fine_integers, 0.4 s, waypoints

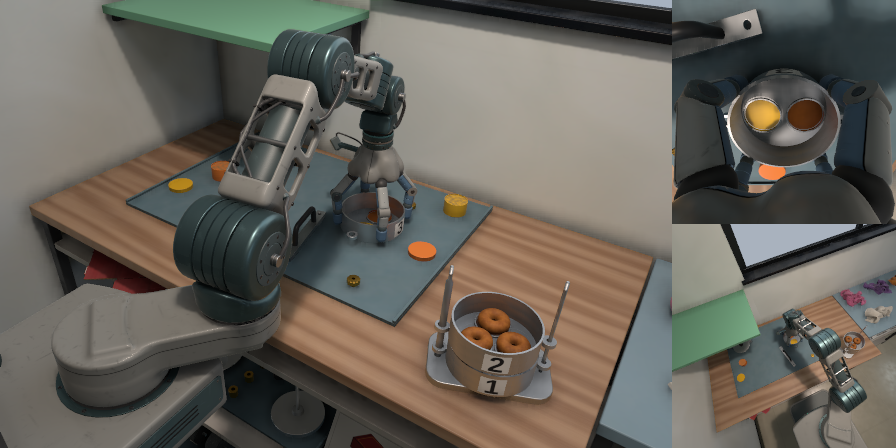R 655 -40 39, 0 0 -100, 70 -71 0, 125, tips 0 -72 158, 72 0 158, 0 72 158, -72 0 158. Base. Camera -223 -524 667, 70 46 -55, 56 -83 2
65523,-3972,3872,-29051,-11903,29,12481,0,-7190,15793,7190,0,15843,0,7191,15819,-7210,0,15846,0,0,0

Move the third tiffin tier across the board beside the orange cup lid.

65530,-3983,3472,-29095,-11910,-14,10983,0,-5589,15794,4690,0,15842,0,4693,15817,-4709,0,15845,4,0,0
